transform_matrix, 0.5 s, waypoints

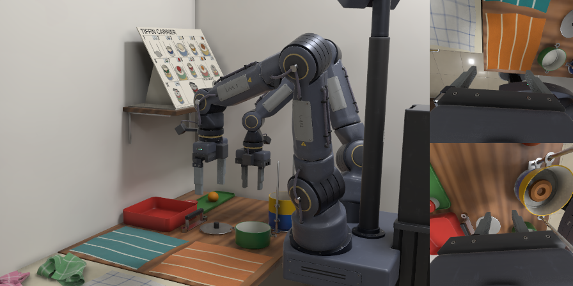R 405 -184 140, 0 0 -100, -100 6 0, 46. L 339 236 247, 0 0 -100, 0 -100 0, 110. Base. Camera -339 1480 625, 46 -87 -18, -88 -47 1
right matrix: -0.061 -0.998 -0.005 0.405 -0.998 0.061 0.003 -0.184 -0.003 0.005 -1.000 0.140; gripper: 0.046
left matrix: 1.000 0.000 0.001 0.339 0.000 -1.000 -0.002 0.236 0.001 0.002 -1.000 0.247; gripper: 0.110
base: 0.000 0.000 0.000

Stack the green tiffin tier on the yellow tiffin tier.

right matrix: 0.407 -0.914 -0.003 0.413 -0.914 -0.407 0.003 -0.119 -0.004 0.001 -1.000 0.126; gripper: 0.042
left matrix: 1.000 0.000 0.000 0.339 0.000 -1.000 -0.002 0.236 0.000 0.002 -1.000 0.247
